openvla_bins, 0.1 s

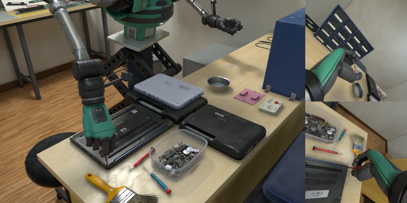R -136 129 762, -16 74 65, 44 64 -63, 10, tips 15 32 124, 24 58 125, 6 56 125, -10 44 56, -22 42 50. L 373 -357 1316, -19 52 -83, -98 -5 20, 42, tips 15 -18 124, 23 -75 126, 6 -75 125, -10 -40 66, -21 -39 60. Base. Camera 584, -2 -86 -51

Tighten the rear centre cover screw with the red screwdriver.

128 129 129 128 128 128 2 128 128 128 128 128 128 128 128 128 128 128 128 128 128 128 128 128 128 128 128 128 112 128 128 128 128 128 128 128 128 128 128 128 128 128 128 128 128 128 128
